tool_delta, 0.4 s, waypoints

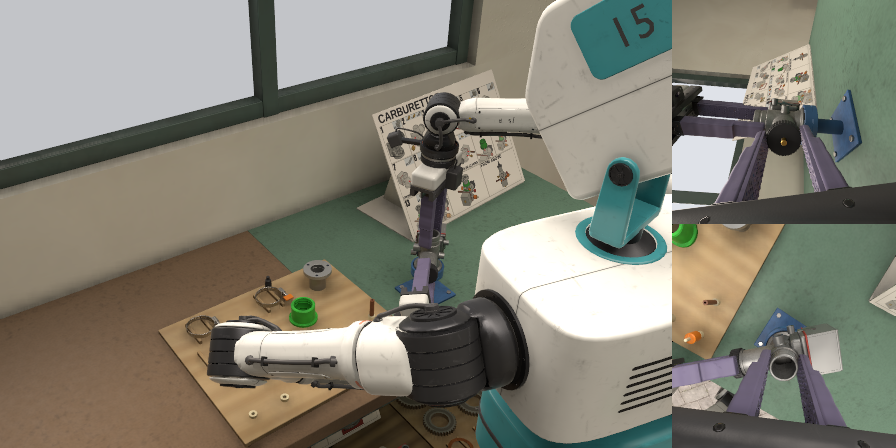R 188 772 1126, -1 100 0, 50 1 86, 34. L 176 813 1053, 19 0 98, 22 97 -5, 42. Base. Camera 914, 0 55 83, 100 -1 0

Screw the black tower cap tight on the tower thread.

R499499499500500500466 L500499500501500565515 B500500500
